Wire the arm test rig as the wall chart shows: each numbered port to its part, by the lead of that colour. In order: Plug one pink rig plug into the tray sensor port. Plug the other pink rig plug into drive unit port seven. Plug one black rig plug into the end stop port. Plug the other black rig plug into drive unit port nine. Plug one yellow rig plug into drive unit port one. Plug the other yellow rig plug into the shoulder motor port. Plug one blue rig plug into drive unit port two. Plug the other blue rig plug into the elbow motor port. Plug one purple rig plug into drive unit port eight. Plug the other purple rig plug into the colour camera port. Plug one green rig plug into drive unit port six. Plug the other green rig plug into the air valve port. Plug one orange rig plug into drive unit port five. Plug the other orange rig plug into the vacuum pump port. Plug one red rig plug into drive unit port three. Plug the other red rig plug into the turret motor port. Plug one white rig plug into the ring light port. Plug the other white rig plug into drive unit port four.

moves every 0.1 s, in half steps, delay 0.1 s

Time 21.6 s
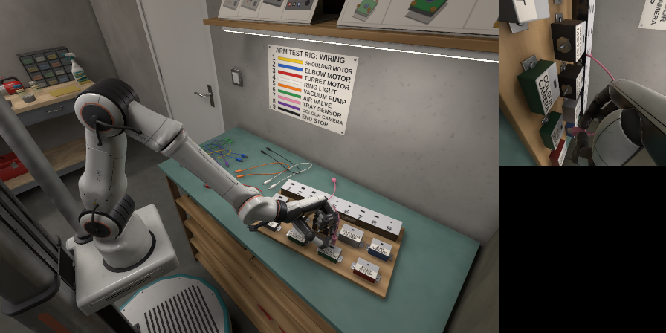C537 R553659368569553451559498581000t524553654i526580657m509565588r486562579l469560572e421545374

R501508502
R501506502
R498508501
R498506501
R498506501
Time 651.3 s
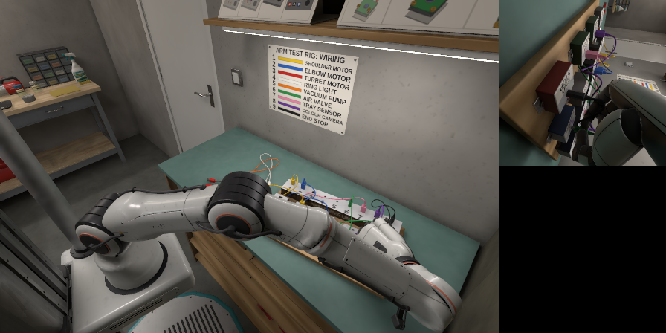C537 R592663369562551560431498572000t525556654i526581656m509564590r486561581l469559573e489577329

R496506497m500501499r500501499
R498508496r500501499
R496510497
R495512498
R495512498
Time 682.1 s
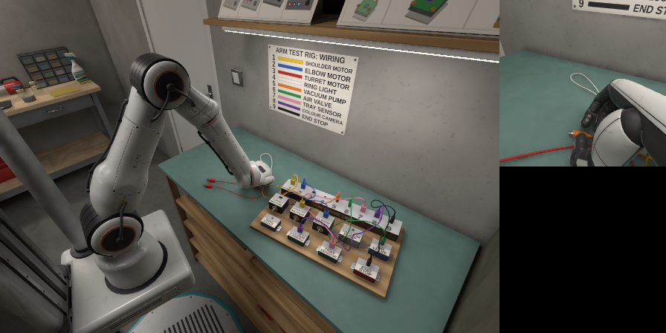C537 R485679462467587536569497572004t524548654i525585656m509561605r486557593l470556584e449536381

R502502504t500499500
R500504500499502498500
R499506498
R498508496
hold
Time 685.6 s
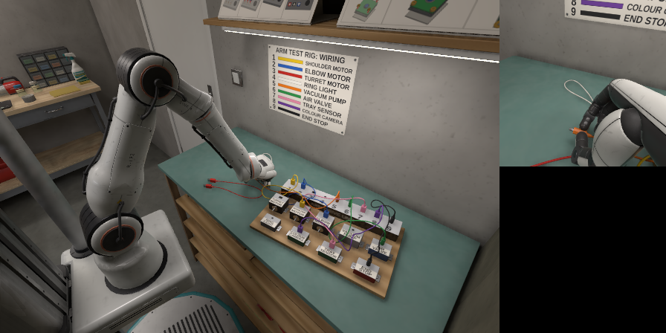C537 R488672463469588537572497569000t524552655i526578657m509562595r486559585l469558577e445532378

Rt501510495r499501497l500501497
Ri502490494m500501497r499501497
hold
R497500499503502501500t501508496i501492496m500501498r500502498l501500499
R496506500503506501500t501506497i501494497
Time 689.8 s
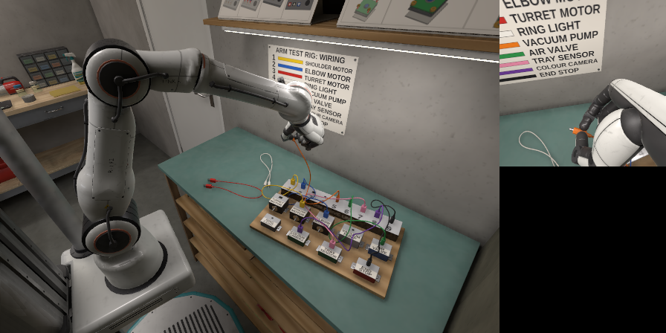C537 R532618450463580547593526528000t524553655i526577658m509564589r486561579l468560572e438525363

R561472435493556522500
R559476427496560513500
R555484420497560508500
R553490416497560504500
R551496412496562502500
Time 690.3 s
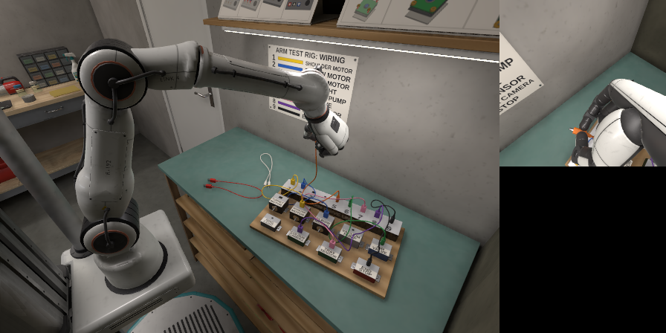C537 R550612431481577561588541476000t524553655i526577658m509564589r486561579l468560572e438525360

R548498414498562501500
R549500412497564499500
R547504412497562499500
R548506414498564501500
R546508420498564501500
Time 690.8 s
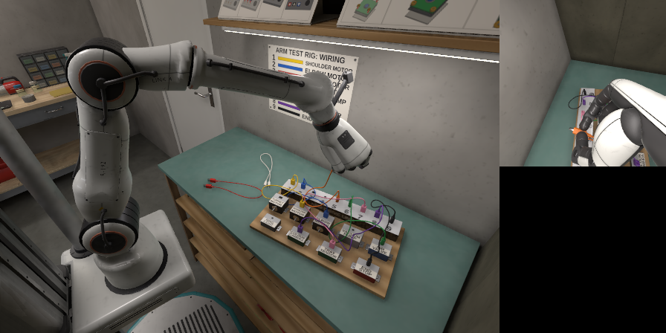C537 R567611407518577561559541431000t524553655i526577658m509564589r486561579l468560572e436524358

R539512428496562502500
R533516433496562502500
R524522447497564499500
R515526460497564499500
R508526476498564501500
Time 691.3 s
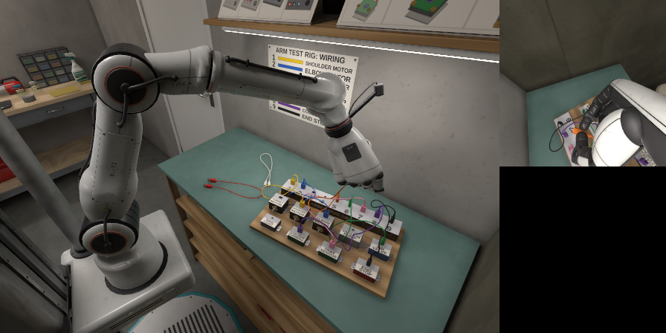C537 R579615387549577541510541410000t524553655i526577658m509564589r486561579l468560572e443527360

R502522487499562503500
R496520497499564503500
R496516505500564504500
R493520508505562509500
R492528506511560512500
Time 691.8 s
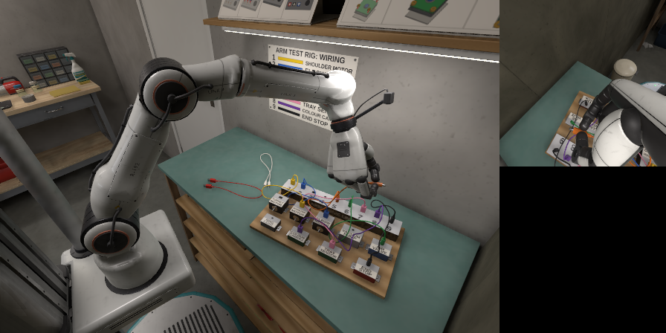C537 R580619383562578506456542420000t524553655i526577658m509564589r486561579l468560572e456536368

R488542504518554518500
R486556498530548523500
R483566493540544524500
R482568491543538523500
R480562492546538519500
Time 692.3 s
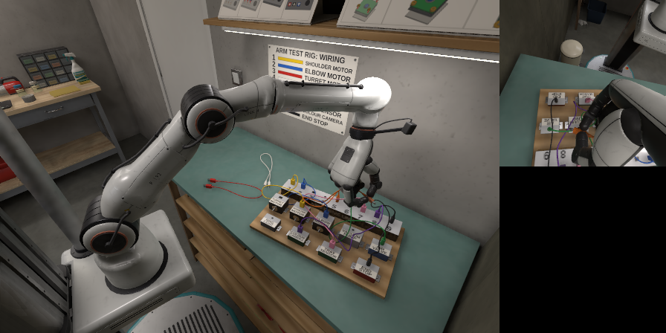C537 R577633381547588498418543462000t524553655i526577658m509564589r486561579l468560572e473550370

R483552493548540514500
R486534494548540509500
R488522495548540506500
R494510497551538507500
R497504495555532510500
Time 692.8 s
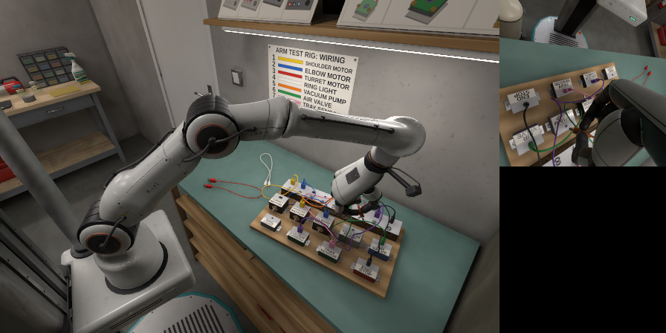C537 R573644380542589518409539515000t524553655i526577658m509564589r486561579l468560572e477552358

R499502494558526513500
R497502495561522513500
R499502494562518511500
R498504492561514504500
R497510495557510497500
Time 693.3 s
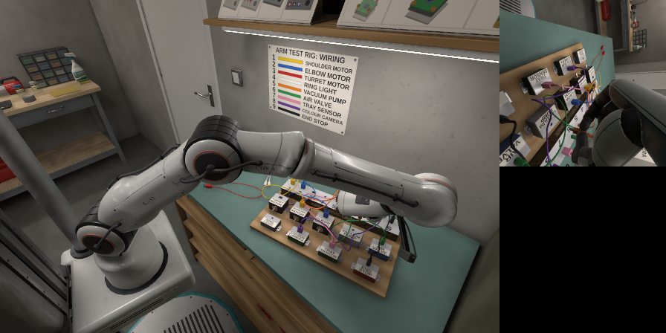C537 R573644379539576552414510550000t524553655i526577658m509564589r486561579l468560572e480556343

R495518496551508489500
R496532497537506490500
R498546501521502493500
R497548504t503518490i504483489m500500499
R496536502504502498500t502513493i503487492m500501498r499501498l501501499
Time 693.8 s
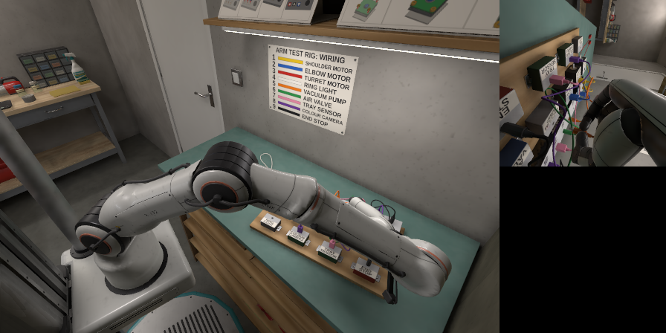C537 R573652380545553572417496555000t524553655i526577658m509564589r486561579l468560572e484564334

R496518500m500500499r499501499l501500500
Rt502510495i502490494
Rt502512494i502489493m500499501r500500501
Rt501510495i501490494
hold
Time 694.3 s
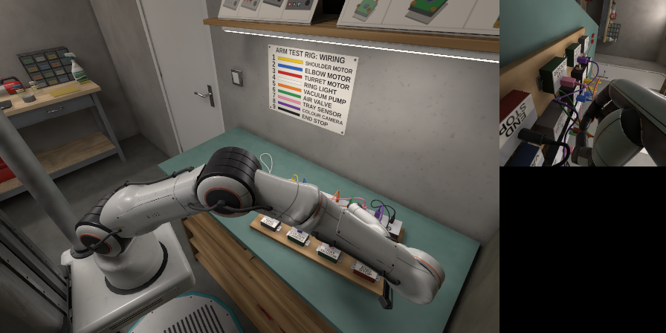C537 R573656380546552572417496556000t525553655i527577658m509564588r485562579l468560572e485567333

hold
hold
R496498502
hold
R496498502
hold
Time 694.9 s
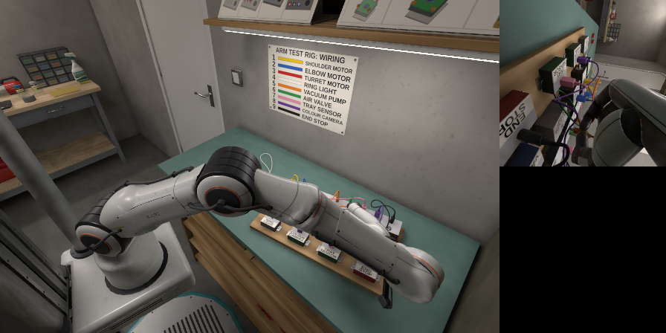C537 R573656380546552572417496556000t524553655i526577657m509564588r486562579l468560572e485566334

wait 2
Rm500500501
R497502504t502508496i502492495
R497506506499500498500t501507497i501493496
R497506508t501506497i501494496
R497506508i501494497
R497506506
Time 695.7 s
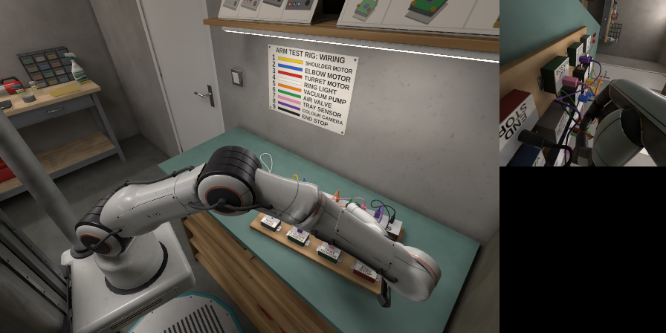C537 R573657381547552572417497556000t524553655i526578657m509564589r486562579l468560572e485567334

R497506506499500498500t501505498i501495497
R497506508l501500501
R497506508r500499501l501499501
R497506504t500505498m500500501
R498504501
